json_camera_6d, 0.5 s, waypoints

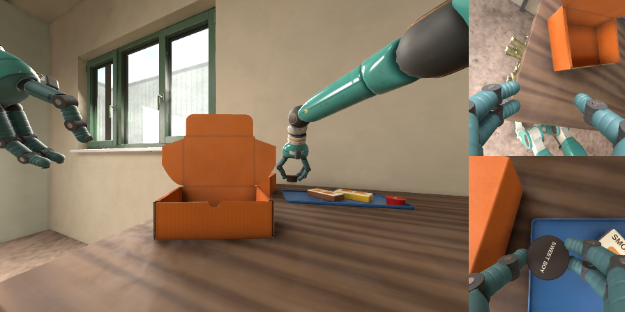R 227 78 619, 6 87 48, 99 0 -13, 37, tips 0 -27 145, 12 27 146, -12 27 146. L -281 -16 257, 50 82 29, 87 -47 -15, 60, tips 0 40 145, 12 -38 147, -12 -38 146. Base. Head 0 0. Camera 160, 0 -100 0
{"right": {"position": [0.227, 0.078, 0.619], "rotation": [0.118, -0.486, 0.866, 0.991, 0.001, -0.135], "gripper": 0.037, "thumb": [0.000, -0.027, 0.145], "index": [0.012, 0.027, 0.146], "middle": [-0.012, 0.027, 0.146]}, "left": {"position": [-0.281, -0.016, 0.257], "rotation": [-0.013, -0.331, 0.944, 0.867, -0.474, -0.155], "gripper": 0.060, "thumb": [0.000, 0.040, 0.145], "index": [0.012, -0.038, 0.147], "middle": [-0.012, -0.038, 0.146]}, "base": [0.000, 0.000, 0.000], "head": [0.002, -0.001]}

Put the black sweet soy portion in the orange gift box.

{"right": {"position": [0.198, 0.031, 0.571], "rotation": [0.092, -0.488, 0.868, 0.995, 0.001, -0.105], "gripper": 0.023, "thumb": [0.000, -0.019, 0.143], "index": [0.012, 0.020, 0.145], "middle": [-0.012, 0.020, 0.145]}, "left": {"position": [-0.281, -0.016, 0.257], "rotation": [-0.013, -0.331, 0.944, 0.867, -0.474, -0.155], "gripper": 0.061, "thumb": [0.000, 0.040, 0.145], "index": [0.012, -0.038, 0.147], "middle": [-0.012, -0.038, 0.146]}, "base": [0.000, 0.000, 0.000], "head": [0.002, -0.001]}
